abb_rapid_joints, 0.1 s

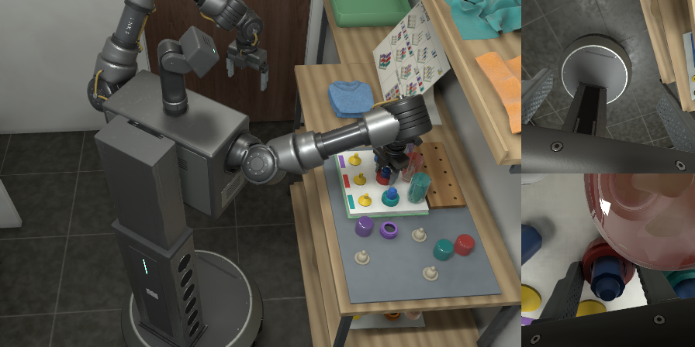R joints -47 131 14 106 -45 15 -21, 457 -494 55, 0 0 -100, -41 -91 0, 53. L joints 152 -4 -123 110 -31 46 -149, 387 -9 286, 0 0 -100, 0 -100 0, 110. Torso joints 674. Base. Camera -781 -737 1458, 56 32 -76, 52 -85 2
T_ROB_R: MoveAbsJ [-47.0,130.6,13.9,106.1,-44.7,15.4,-21.0], vmax, fine, tool0;
T_ROB_R: g_MoveTo 52.7;
T_ROB_L: MoveAbsJ [152.2,-4.0,-122.8,110.5,-31.1,46.1,-148.9], vmax, fine, tool0;
T_ROB_L: g_MoveTo 110.0;
Set_torso [673.9];
Set_base [0.0,0.0,0.0];

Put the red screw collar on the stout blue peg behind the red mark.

T_ROB_R: MoveAbsJ [-46.9,130.6,13.9,106.2,-44.6,15.3,-21.0], vmax, fine, tool0;
T_ROB_R: g_MoveTo 69.8;
Set_base [0.0,0.1,0.0];
